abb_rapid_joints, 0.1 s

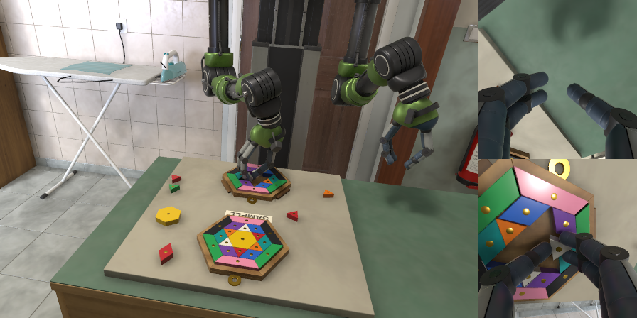R joints -29 -2 109 21 -106 98, 405 -55 882, 15 -31 -94, 43 -84 34, 9, tips 0 -15 146, 12 11 148, -12 12 147. L joints 5 -7 130 -29 -94 -140, 422 303 978, 0 -1 -100, 58 81 -1, 21, tips 0 20 145, 12 -19 147, -12 -18 147. Torso joints 684. Base. Camera 1164 6 1307, -89 -11 -45, -15 99 5
T_ROB_R: MoveAbsJ [-28.6,-1.8,109.2,20.8,-106.0,97.8], vmax, fine, tool0;
T_ROB_R: g_MoveTo 9.0;
T_ROB_R: Set_thumb [0.0,-14.7,146.1];
T_ROB_R: Set_index [11.5,10.9,147.5];
T_ROB_R: Set_middle [-11.5,12.1,147.1];
T_ROB_L: MoveAbsJ [4.9,-6.9,129.6,-29.1,-93.7,-140.1], vmax, fine, tool0;
T_ROB_L: g_MoveTo 20.9;
T_ROB_L: Set_thumb [0.0,19.5,145.4];
T_ROB_L: Set_index [11.5,-18.6,146.5];
T_ROB_L: Set_middle [-11.5,-18.3,147.0];
Set_torso [684.1];
Set_base [0.0,0.0,0.0];

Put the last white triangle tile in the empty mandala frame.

T_ROB_R: MoveAbsJ [-28.4,-1.8,109.1,20.8,-106.0,97.5], vmax, fine, tool0;
T_ROB_R: g_MoveTo 14.4;
T_ROB_R: Set_thumb [0.0,-17.7,146.1];
T_ROB_R: Set_index [11.5,13.8,147.5];
T_ROB_R: Set_middle [-11.5,16.1,147.1];
T_ROB_L: g_MoveTo 21.0;
T_ROB_L: Set_thumb [0.0,19.4,145.3];
T_ROB_L: Set_index [11.5,-18.4,146.5];
T_ROB_L: Set_middle [-11.5,-18.2,147.0];
Set_base [0.0,0.1,0.0];
